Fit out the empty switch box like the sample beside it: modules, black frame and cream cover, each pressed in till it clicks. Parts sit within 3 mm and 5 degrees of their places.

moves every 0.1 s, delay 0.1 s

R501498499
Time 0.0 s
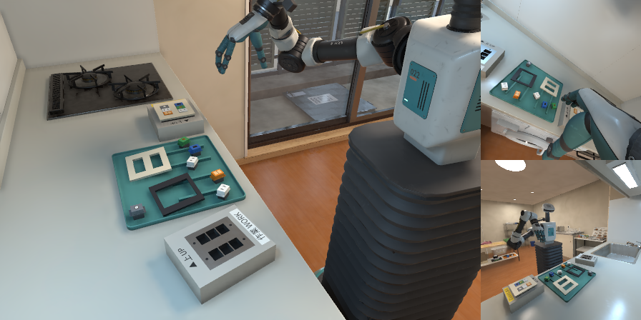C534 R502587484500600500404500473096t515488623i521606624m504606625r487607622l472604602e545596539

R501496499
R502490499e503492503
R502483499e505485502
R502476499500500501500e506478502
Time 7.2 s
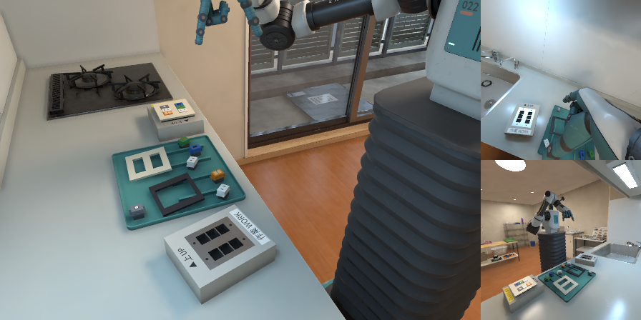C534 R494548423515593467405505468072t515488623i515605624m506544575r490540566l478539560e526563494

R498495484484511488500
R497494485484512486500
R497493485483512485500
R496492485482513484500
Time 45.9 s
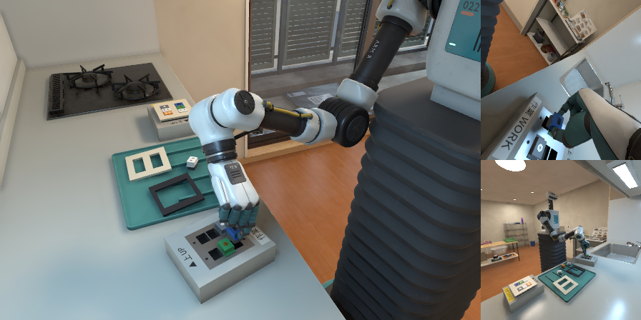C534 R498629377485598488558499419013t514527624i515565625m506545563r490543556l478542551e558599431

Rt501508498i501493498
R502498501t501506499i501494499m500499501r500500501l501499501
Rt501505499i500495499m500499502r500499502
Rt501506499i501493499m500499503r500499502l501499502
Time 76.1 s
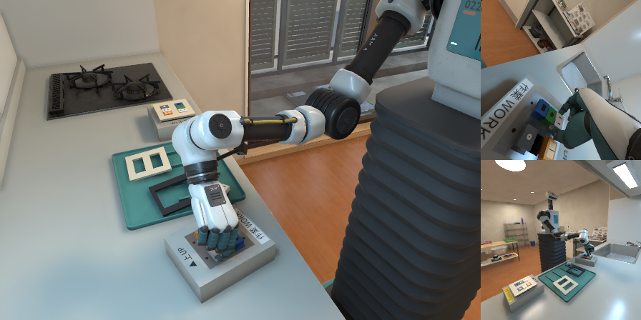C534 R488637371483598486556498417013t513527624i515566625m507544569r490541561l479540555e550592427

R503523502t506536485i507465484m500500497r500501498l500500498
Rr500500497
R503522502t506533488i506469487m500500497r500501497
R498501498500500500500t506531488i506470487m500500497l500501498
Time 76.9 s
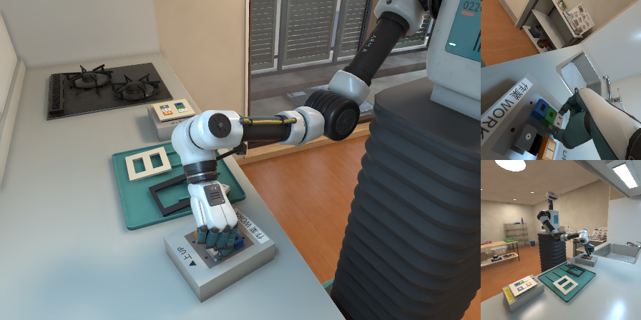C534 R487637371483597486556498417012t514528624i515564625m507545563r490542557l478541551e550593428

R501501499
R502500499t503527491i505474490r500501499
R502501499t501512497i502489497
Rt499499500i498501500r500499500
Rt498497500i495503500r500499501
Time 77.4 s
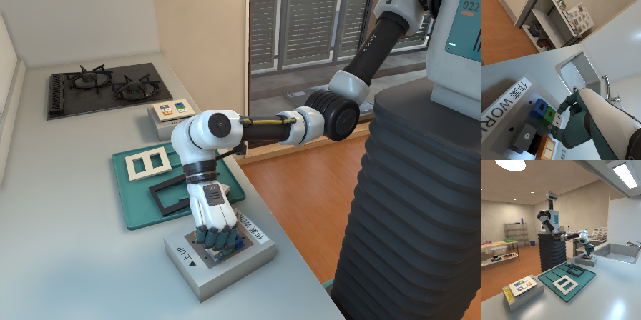C534 R487637370482597485556498417012t516527624i521564625m507545563r490543556l478541551e550593428

R502502500t499495500i498505500
Rt500493500i499507500m500499504r500499504l500499503
Rt501493500i499507500m500499506
Rt502493501i500504500m499500506l501498504
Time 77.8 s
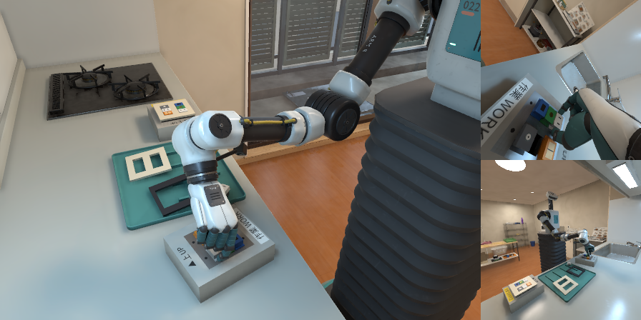C534 R487637370482597486556498417018t514524624i515570625m507544564r490542558l478541552e551593428

R502498500t502494501m499500506r500498503l501499504
R502492501t502494501i500499500m500500505r500498503l501499504
R502485504500503500500t501493501i500501500m500500504r500499503l501500504
R502482511501508500500t500496500l500500502
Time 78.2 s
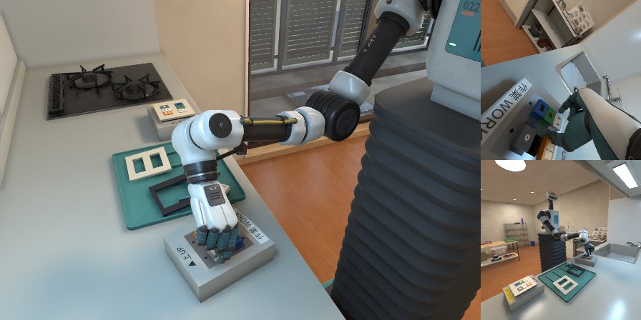C534 R487636370483597486556498417025t516519624i515574625m506544572r490539562l478539557e551593428

R503484520501513500500t500499500i500502500m500500501r500500502
R503488528501516499500t500502500i500501500r500501502
R503491534500518499500
R502494536501519500500t499502500
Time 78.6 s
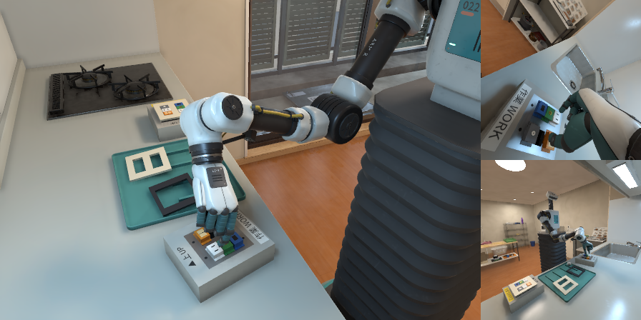C534 R488630378481598490542499409028t516516624i515575625m506544574r490539565l478539559e555598433

R502496536501519500500
R502497536501518500500
R502497536501518499500
R502498536500518499500
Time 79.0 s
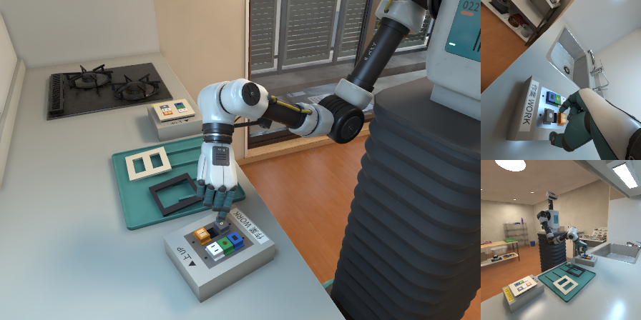C534 R488629393479598496517499401027t515518625i515575625m506544574r490540566l478539559e560605446

R502499536500519500500
R502499536501519500500
R502500536501519499500
R502501535501518499500
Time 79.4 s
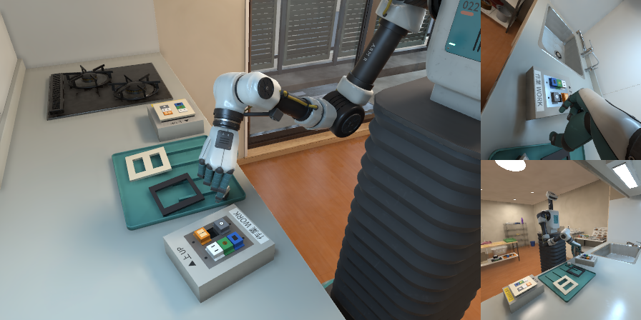C534 R489629409480598502490500401027t515518625i515575625m506544574r490540566l478539559e566609460

R502503534501518500500
R502505530500516500500
R502507523500512500500
R501509515500508500500
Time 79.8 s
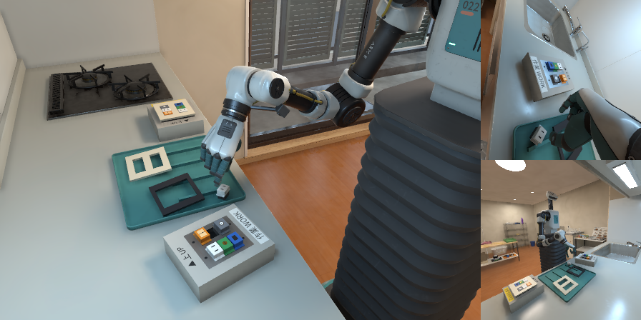C534 R489630423482598507466500406027t515518625i515575625m506544574r490540566l478539559e570609475

R500509508501505500500
R500507503
R501505500
hold
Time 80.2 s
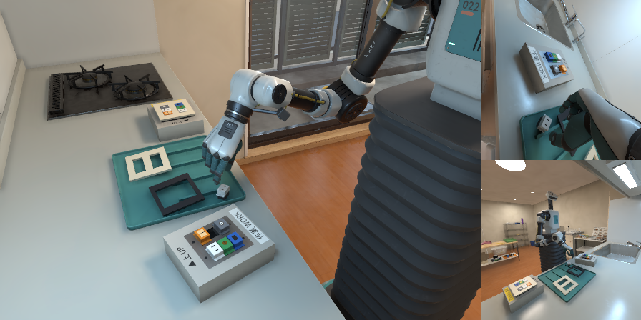C534 R489634427483598509458501409027t515518625i515575625m506544574r490540566l478539559e573609479

hold
hold
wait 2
R500498498
hold
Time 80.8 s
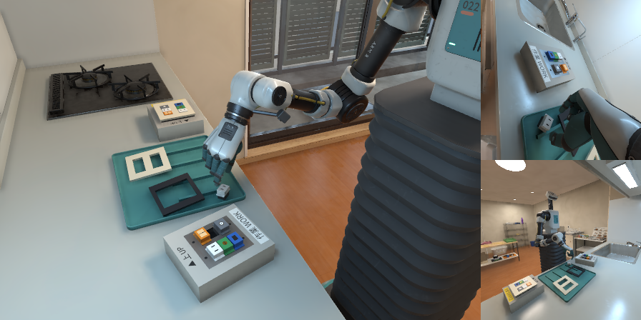C534 R489635427483598509458501409027t515518625i515575625m506544574r490540566l478539559e573609479

R500499499
hold
hold
hold
R501505500
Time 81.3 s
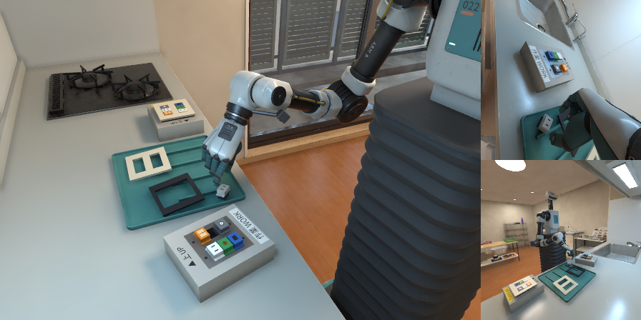C534 R489635427483598509458501409027t515518625i515575625m506544574r490540566l478539559e573609479

R501512500
R502517500499500500500
R501517499
R501515499
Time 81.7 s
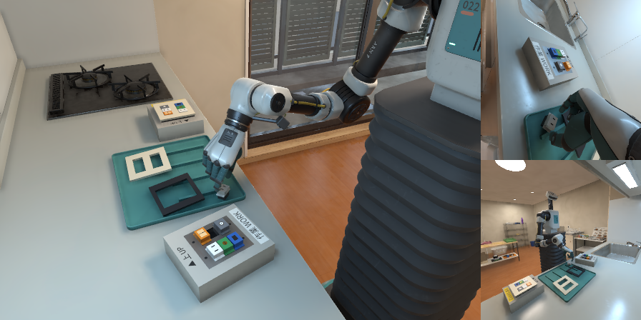C534 R489640428483598508458500409027t515518625i515575625m506544574r490540566l478539559e575610479

R501510499t500505500i500495500
R501506499
Rt500505500i500495500
R500500500t500505500i500495500
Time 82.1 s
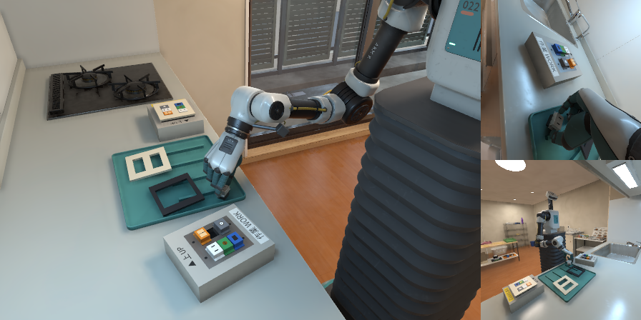C534 R489645427483598508458500409021t515522625i515571625m506544574r490540566l478539559e576610479

Rt500505500i500495500
Rt500502500i500498500
R501499499t501516496i502484496m500500499r500500499
Rt504535486i506466485m500500497r500500497l501500497
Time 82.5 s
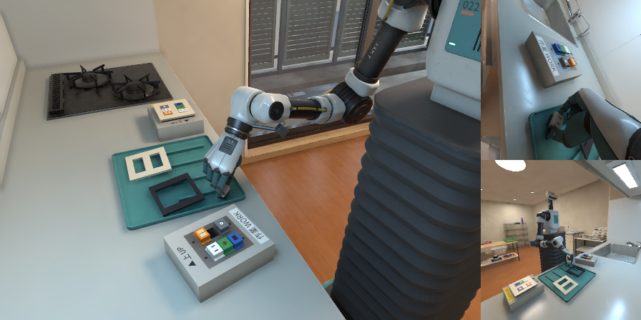C534 R489645428483598508458500409015t515526625i515567625m506544574r490540566l478539559e576610479

hold
Rt503529489i505471488m500500497r500500497
R501495499t502523492i504477491m500500497r500500497l501501498
R501489499500499500500t501517495i503481494m500500497l501501498
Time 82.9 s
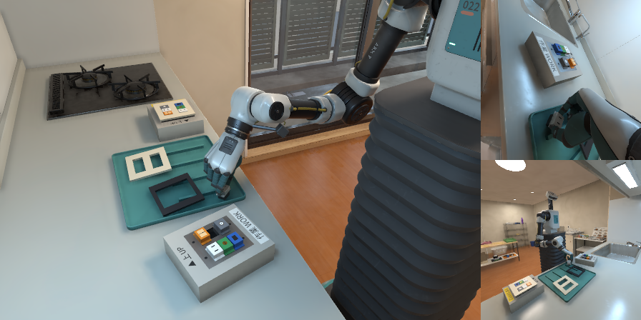C534 R489645427483598508458500409011t515529624i516565625m507544570r490540562l479539556e576610479

R500481498500495500500t501513497i502486496m500500497r500500497l500501498
R500476496500490500500t501509497i502489497m500500497l500500498
R500473493500486500500t500507498i501492498m500500497r500501497l500500498
R499471488500483500500t500506499i500494499m500500497l500501498
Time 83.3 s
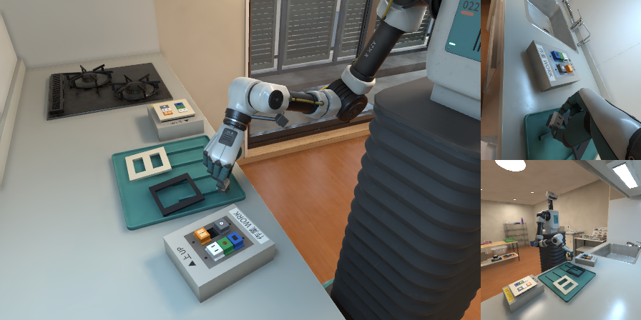C534 R489637427482598506467500406012t515527624i516566625m507544566r490540559l479540554e573609481

R499473482500482500500t501508498i501492498m500501498
R499476476500481500500t501513497i502487497r500502499
R499481472500481500500i502487496
R498485470500481500500m500500499
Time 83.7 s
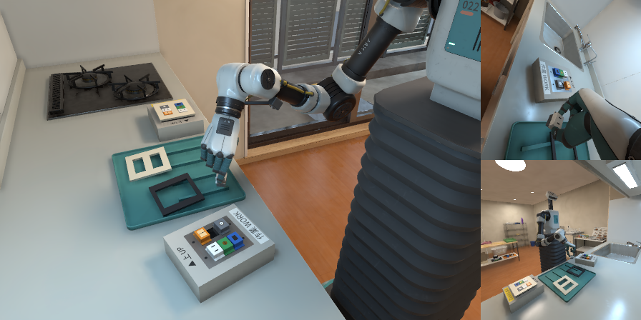C534 R489627419481598502492500400013t515527624i515565625m507545564r490542557l478541552e564607477

R498489468500481500500t501511497i501489497r499501499l500500499
R498493467500481499500t501511498i501490498
R498496467500481500500
R497498467500481500500
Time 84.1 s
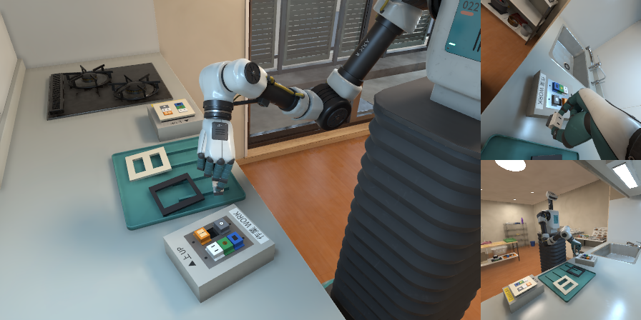C534 R487624406481598496519500402013t515527624i515566626m507545563r490543556l478541551e557605462

R498499467500481500500t501508498i502492498
R498500467500481500500t500506498i501494498m500500501l501500501
R498501470500482500500t501504499i501495499m500500502r500499501
R498503474500484500500t500504499i500496499m500499503r500499503l501499502
